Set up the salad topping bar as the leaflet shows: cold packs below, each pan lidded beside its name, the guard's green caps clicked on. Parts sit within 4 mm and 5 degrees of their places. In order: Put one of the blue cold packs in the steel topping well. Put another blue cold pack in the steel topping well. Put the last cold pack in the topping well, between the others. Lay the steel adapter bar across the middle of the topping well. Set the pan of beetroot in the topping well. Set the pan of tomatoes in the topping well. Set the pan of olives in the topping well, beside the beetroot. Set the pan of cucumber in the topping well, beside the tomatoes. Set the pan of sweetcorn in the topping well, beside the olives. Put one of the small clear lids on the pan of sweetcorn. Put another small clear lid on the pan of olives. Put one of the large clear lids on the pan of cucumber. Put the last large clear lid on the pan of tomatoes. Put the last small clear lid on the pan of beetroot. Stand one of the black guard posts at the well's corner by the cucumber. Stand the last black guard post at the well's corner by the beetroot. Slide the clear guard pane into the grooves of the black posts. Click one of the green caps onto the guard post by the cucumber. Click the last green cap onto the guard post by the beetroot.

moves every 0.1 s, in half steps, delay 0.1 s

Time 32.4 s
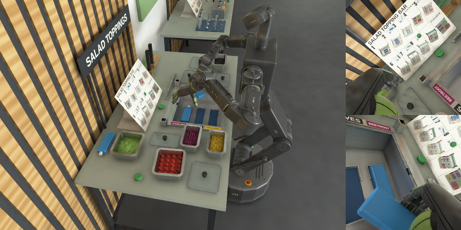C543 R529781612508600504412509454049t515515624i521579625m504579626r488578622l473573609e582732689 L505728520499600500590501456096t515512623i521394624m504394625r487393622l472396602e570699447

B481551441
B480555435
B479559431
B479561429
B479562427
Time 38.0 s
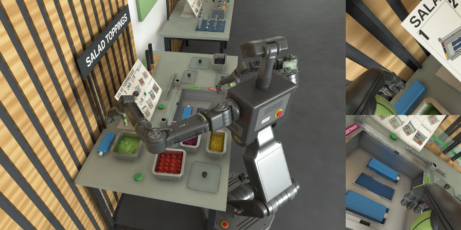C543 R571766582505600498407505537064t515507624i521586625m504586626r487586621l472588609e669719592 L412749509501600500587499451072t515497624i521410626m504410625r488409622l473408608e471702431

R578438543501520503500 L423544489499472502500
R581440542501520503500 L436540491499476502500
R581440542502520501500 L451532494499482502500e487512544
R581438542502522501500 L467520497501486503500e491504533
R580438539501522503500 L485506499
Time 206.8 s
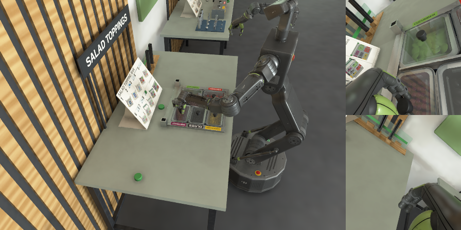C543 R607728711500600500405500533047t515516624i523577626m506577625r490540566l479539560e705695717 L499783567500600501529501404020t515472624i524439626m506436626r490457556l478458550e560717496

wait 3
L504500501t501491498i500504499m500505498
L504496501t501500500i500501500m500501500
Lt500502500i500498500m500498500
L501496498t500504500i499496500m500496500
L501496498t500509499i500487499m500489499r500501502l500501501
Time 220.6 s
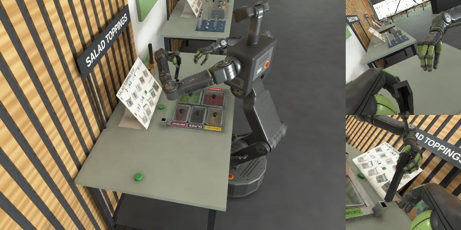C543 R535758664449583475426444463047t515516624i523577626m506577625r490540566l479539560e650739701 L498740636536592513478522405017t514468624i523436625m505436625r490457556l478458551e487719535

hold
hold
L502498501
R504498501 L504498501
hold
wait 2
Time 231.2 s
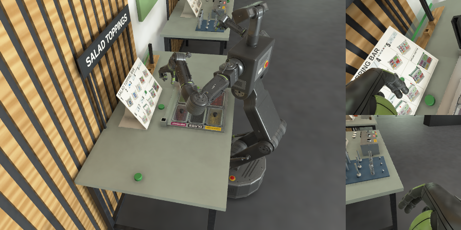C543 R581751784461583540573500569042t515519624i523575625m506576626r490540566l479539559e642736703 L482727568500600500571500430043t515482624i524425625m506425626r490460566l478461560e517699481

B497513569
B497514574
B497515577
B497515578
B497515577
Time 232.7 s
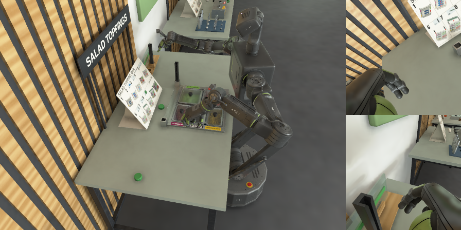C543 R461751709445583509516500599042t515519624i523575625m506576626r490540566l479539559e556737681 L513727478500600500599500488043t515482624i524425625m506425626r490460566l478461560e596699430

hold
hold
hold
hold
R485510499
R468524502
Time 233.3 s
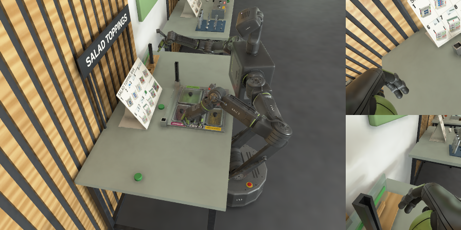C543 R461751709445583509516500599042t515519624i523575625m506576626r490540566l479539559e556737681 L513727478500600500599500488043t515482624i524425625m506425626r490460566l478461560e596699430

R453538501
R446544503
R450542504
R460536506
R471528505501500503500
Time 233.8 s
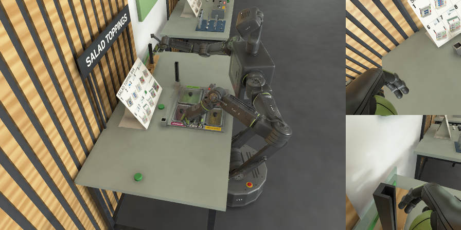C543 R449761710445583509516500599042t515519624i523575625m506576626r490540566l479539559e546738673 L512727478500600500599500488043t515482624i524425625m506425626r490460566l478461560e596699430

R480520504
R491510501
R498500499
hold
hold
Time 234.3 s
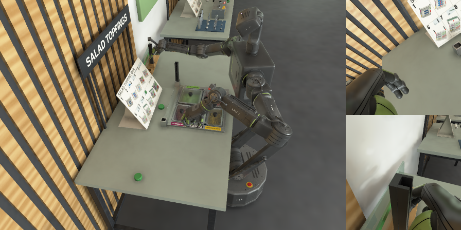C543 R443766711444582509516500599042t515519624i523575625m506576626r490540566l479539559e542738669 L513727478500600500599500488043t515482624i524425625m506425626r490460566l478461560e596699430

R502498501t500505501i500495501m500494500
Rt500511501i500489501m500488500
Rt500511500i500488500m500488500
Rt500512500i500488500m500488500
Rt501508498i500494498m500496498r500500499
Rt502521492i499490496m500491495r500500497l500500498
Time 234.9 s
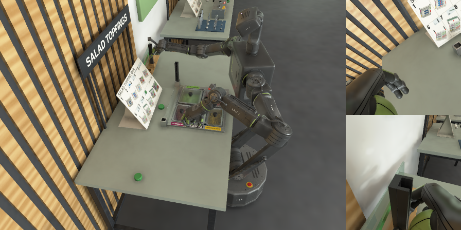C543 R443766711444582509516500599022t515528625i524564626m506564626r490540566l479539559e542738669 L513727478500600500599500488043t515482624i524425625m506425626r490460566l478461560e596699430

Rt504534485i498485494m499486492
Rt504535484i497484493m499485492r500500497l501500497
R503492499i497482493m499483492r500500497 L502498501
R503476499r500500497l501501497 L497500503501508503500
R502456501t505533485r500500497 L487504508502516507500
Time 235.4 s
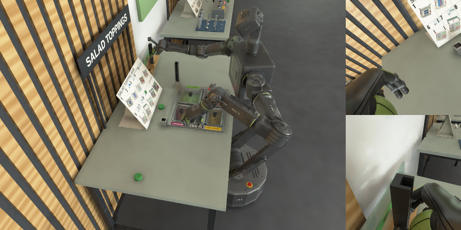C543 R443766711444583509516500599018t514531624i523564625m506564625r490540563l479539556e542738669 L513727478500600500599500488043t515482624i524425625m506425626r490460566l478461560e596699430

R502442501r500500497l500500498 L479508512503522509500
R503440497l500500498 L474510514504528512500
R506450483501496498500r500501497l500500498 L469512517504532514500
R509464467501492498500 L466514520506534515500
R512470447503486499500e517504512 L461516521506534515500
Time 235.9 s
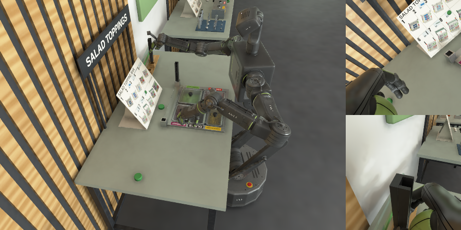C543 R444753710445583509515500599018t515531624i524563625m506564625r490540559l479540553e540734671 L506729482491600504594509466043t515482624i524425625m506425626r490460566l478461560e595699430

R516470427503480497500r499501499l500501499 L459518522508536515500
R519470412503476497500 L459520522508536513500
R520470401503474497500 L458522524509534511500
R522470398504472495500r500501499l500501499 L456522525511534512500
R524474396504472495500e506506502 L454524525511536512500
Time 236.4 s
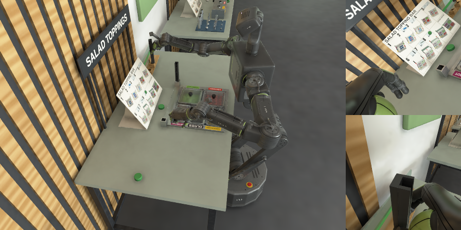C543 R448746689445584501497497600018t515531624i524563625m506564625r490542557l479541552e545737673 L494735489483597515576523439043t515482624i524425625m506425626r490460566l478461560e586702430

R524478396503472497500e503506499 L454526523511536512500
R524482396503470497500e498508493 L454528525511534510500
R522484396506470496500e493508489 L454530525511534510500
R523488394506470496500e490508486 L456532523514536509500
R523490394503470497500 L457532521515536507500
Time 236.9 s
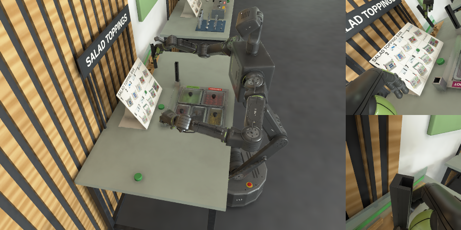C543 R454741661450586491471493595018t515531624i524563625m506564625r490542556l478542551e546739672 L480742496481593532549537421043t515482624i524425625m506425626r490460566l478461560e569710434

R525494394505470497500 L457534521513536506500
R525498394505470497500 L459536522513534506500
R524500396504472499500 L461536521513534504500
R522502396504472499500e479508470 L466534518511532504500
R522504396505472497500e475506466 L471530518509528503500
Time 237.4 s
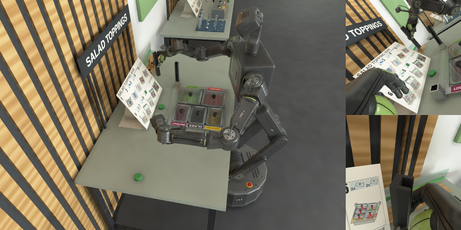C543 R461740632455588483446489584018t515531624i524563625m506564625r490542556l478542551e542743666 L469752503490586549519550416043t515482624i524425625m506425626r490460566l478461560e549722447

R522504396504472499500e475508462 L479522512508520501500
R522506396504472499500 L487514508506514500500
R522508396504472499500 L494506504
R520508395504472499500 L501500503
R520510395506474502500
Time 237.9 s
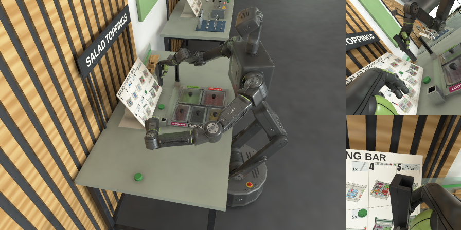C543 R467743603461589476427486566018t515531624i524563625m506564625r490542556l478542551e535745655 L463757506498582557504557418043t515482624i524425625m506425626r490460566l478461560e535725461

R519512394506474502500e477504448
R516512396504474501500e477502448 L502498501
R515512398504476501500e479502442
R515514398504476501500e482504439
R516512396504476501500e483502437
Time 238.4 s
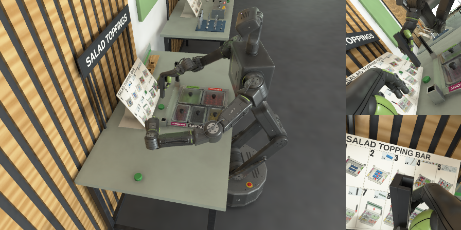C543 R471746574466590472413482546018t515531624i524563625m506564625r490542556l478542551e529747640 L463757506498583556504556418043t515482624i524425625m506425626r490460566l478461560e536725461

R515512398504478501500e486500436
R515510399504478501500e487496437
R512510407501480503500e490494442
R510508419501482503500
R508504439502486501500
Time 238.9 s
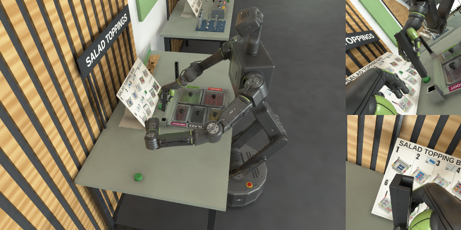C543 R475750546471591469406479527018t515531624i524563625m506564625r490542556l478542551e526746622 L463757506498583556504556418043t515482624i524425625m506425626r490460566l478461560e536725461

R507502460500490500500
R506500481
hold
hold
hold
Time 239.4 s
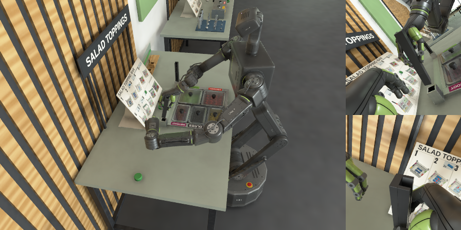C543 R476752536473591468404479519018t515531624i524563625m506564625r490542556l478542551e525746616 L463757506498583556504556418043t515482624i524425625m506425626r490460566l478461560e536725461

hold
hold
L505496504
R501496504 L504496506
hold
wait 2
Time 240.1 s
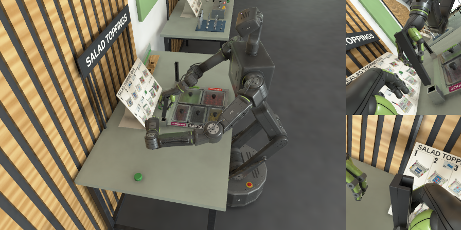C543 R476752536474591468404479519018t515531624i524563625m506564625r490542556l478542551e525746616 L463757506498583556504556418043t515482624i524425625m506425626r490460566l478461560e536725461

R498506499
R494514498
R496518499497500501500
R500514500
R504510499
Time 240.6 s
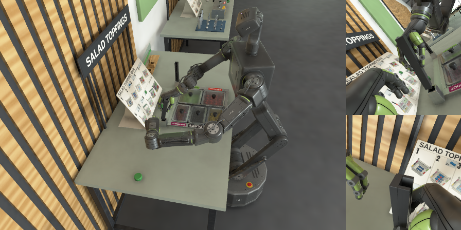C543 R475755535473590467404479519018t515531624i524563625m506564625r490542556l478542551e526747616 L463757506498583556504556418043t515482624i524425625m506425626r490460566l478461560e536725461

R506506496
R509502492
R509498492
R506496496499500497500
R504496501495500496500
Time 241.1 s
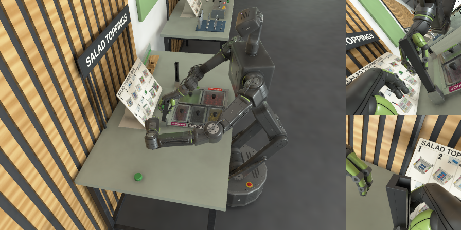C543 R476757533473590467404479519018t515531624i524563625m506564625r490542556l478542551e527748615 L463757506498583556504556418043t515482624i524425625m506425626r490460566l478461560e536725461

R499496508489500494500
R496496513487500494500t506534485r500501499
R495496515488500492500e500502519
R496498513488500492500e502502520
R496500511487500494500
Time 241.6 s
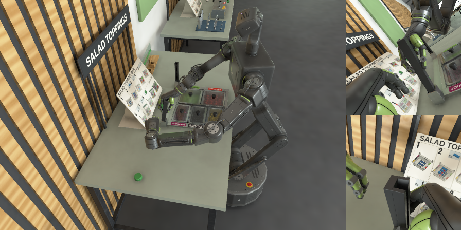C543 R475757535479589459403486521018t514531624i524563625m506564625r490543556l478542551e528749618 L463757506498583556504556418043t515482624i524425625m506425626r490460566l478461560e536725461

R498500512489500494500
R498502512491500495500
R497500509491500495500
R497500509491500495500
R498502512493500496500
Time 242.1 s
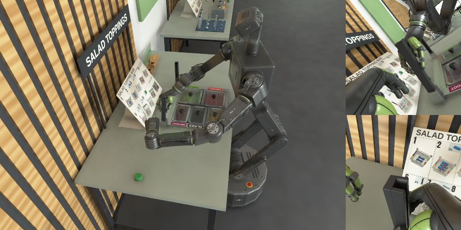C543 R474757537483586451403493522018t514531624i524563625m506564625r490543556l478542551e529751621 L463757506498583556504556418043t515482624i524425625m506425626r490460566l478461560e536725461

R498502512493500496500
R497500509491500495500
R496500513491500495500
R495502515491500495500
hold
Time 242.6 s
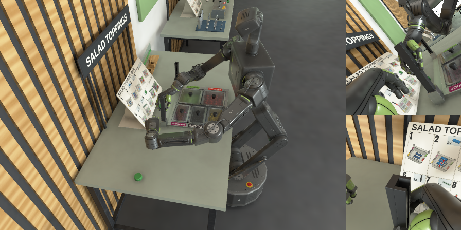C543 R472758540487583445402499522018t515531624i524563625m506564625r490543556l478542551e531753624 L463757506498583556504556418043t515482624i524425625m506425626r490460566l478461560e536725461

R501498504
R501496503
hold
R501500503
R501512503
R501524503
R501530504
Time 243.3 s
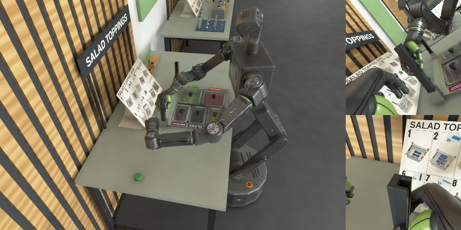C543 R472760540488582444402500522018t515531624i524563625m506564625r490543556l478542551e532754626 L463757506498583556504556418043t515482624i524425625m506425626r490460566l478461560e536725461

R503530503
R503526503
R501518503
hold
R503504503
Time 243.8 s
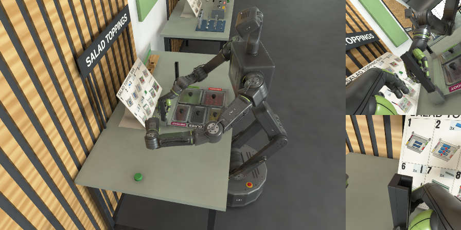C543 R471767540488582444402500522018t515531624i524563625m506564625r490543556l478542551e535757627 L463757506498583556504556418043t515482624i524425625m506425626r490460566l478461560e536725461

hold
hold
Rt502518494i499491497m500492497 L509488497497494501500
R503502503t499500500i500499500m500499500e494494504 L519478494494486500500
R508490515t500498500i500502500m500502500 L529470489490476499500
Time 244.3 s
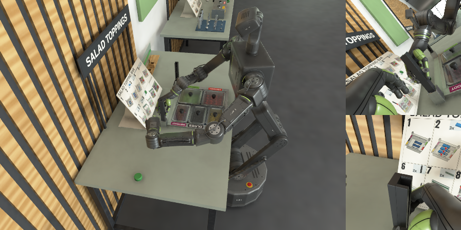C543 R471767541487582444402500522019t516530624i524564625m507564625r490543556l478542551e535757627 L464756505496583555506555417043t515482624i524425625m506425626r490460566l478461560e537725459

R509476528t500496500i500504500m500504500 L534464486488470498500e568474430
R511464537t500490500i500511500m500511500r500499502l500499501 L541458484486468497500
R513460542t500488500i500512500m500512500r500498506l500498505 L546456484486466497500
R512456546t500492500i500507500m500507500r500499504l500499504 L546458482487466496500
R511456548r500497504l501498504 L548460482487466494500
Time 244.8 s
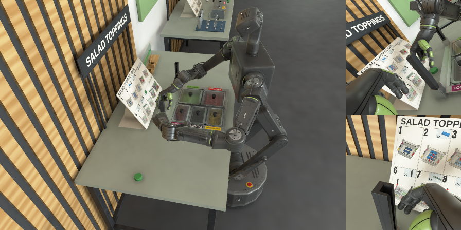C543 R474760549488582444402500522042t515519624i524575625m507575625r490541559l478540553e534755633 L474747500484590541532544416043t515482624i524425625m506425626r490460566l478461560e557718441

R510462539t500501500r500499505l501499504 L549462481487466494500
R509472528l501499504 L549464479487466494500
R505484516l500501503 L550466477488464492500
Rr500500502l500500502 L549468479489464490500
Rl500500501 L549470479489466490500
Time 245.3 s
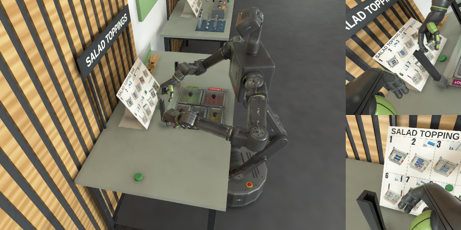C543 R475753556488582444402501522042t516518624i524576625m507576625r490540565l479539559e534753639 L486738493480595524561531427043t515482624i524425625m506425626r490460566l478461560e576707432

Rr500500501 L549472479491466489500
L549472479491464489500
L547474478492464487500
L545476479492466487500
L544478481492466487500
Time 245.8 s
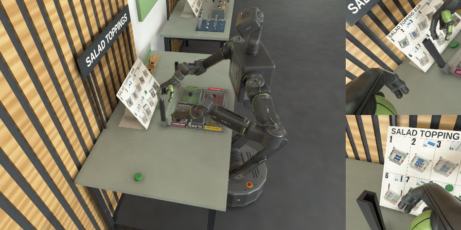C543 R475753556488582444402501522042t516518624i524576625m507576625r490540566l479539560e534752639 L499732486485598510585518450043t515482624i524425625m506425626r490460566l478461560e590701430

L542480482494464485500
L538482481494466485500
L535484484496470486500
L530486487496472488500
L522490491497478491500
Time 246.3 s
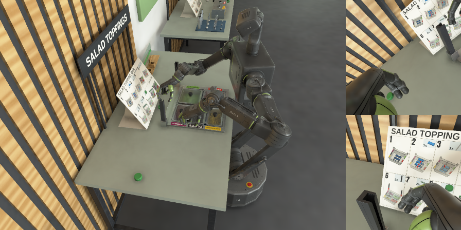C543 R475753556488582444402501522042t516518624i524576625m507576625r490540566l479539560e534752639 L510728480496600502597505478043t515482624i524425625m506425626r490460566l478461560e595699430

L516492495498486493500
hold
hold
L501498503500500500500
hold
B500499501
